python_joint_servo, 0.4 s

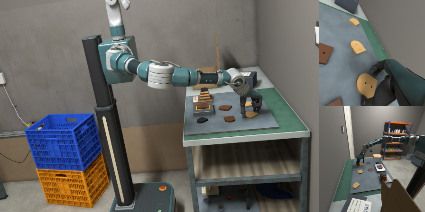R joints 82 51 -96 73 104 -41 -26, 657 -237 881, 1 0 -100, 76 65 1, 68, tips 15 5 124, 24 88 126, 7 89 125, -10 40 66, -21 39 60. Torso joints 688. Camera 442 -1578 1458, -14 93 -35, 98 9 -15
arm.servo_j([1.426, 0.884, -1.677, 1.275, 1.813, -0.722, -0.457])
arm.gripper.move(0.068)
arm.move_thumb(0.015, 0.005, 0.124)
arm.move_index(0.024, 0.088, 0.126)
arm.move_middle(0.007, 0.089, 0.125)
arm.move_ring(-0.010, 0.040, 0.066)
arm.move_little(-0.021, 0.039, 0.060)
torso.move(0.688)

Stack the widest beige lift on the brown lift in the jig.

arm.servo_j([1.408, 0.875, -1.673, 1.261, 1.815, -0.711, -0.469])
arm.move_ring(-0.010, 0.041, 0.066)
